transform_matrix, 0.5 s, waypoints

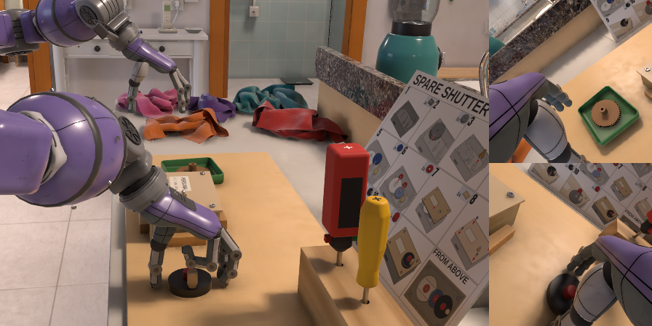R 493 -192 26, 0 0 -100, 100 0 0, 77, tips 15 0 125, 24 92 126, 6 92 126, -10 40 66. L 475 269 149, 0 0 -100, -100 1 0, 85, tips 15 3 124, 21 -96 126, 4 -97 125, -12 -98 122. Base. Camera 414 -905 445, 19 92 -33, 98 -19 3
right matrix: -0.004 1.000 -0.002 0.493 1.000 0.004 -0.004 -0.192 -0.004 -0.002 -1.000 0.026; gripper: 0.077; thumb: 0.015 0.000 0.125; index: 0.024 0.092 0.126; middle: 0.006 0.092 0.126; ring: -0.010 0.040 0.066
left matrix: -0.010 -1.000 0.002 0.475 -1.000 0.010 0.001 0.269 -0.001 -0.002 -1.000 0.149; gripper: 0.085; thumb: 0.015 0.003 0.124; index: 0.021 -0.096 0.126; middle: 0.004 -0.097 0.125; ring: -0.012 -0.098 0.122
base: 0.000 0.000 0.000

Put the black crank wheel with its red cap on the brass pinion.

right gripper: 0.064; thumb: 0.015 0.006 0.125; index: 0.023 0.085 0.126; middle: 0.006 0.084 0.126
left thumb: 0.015 0.002 0.124
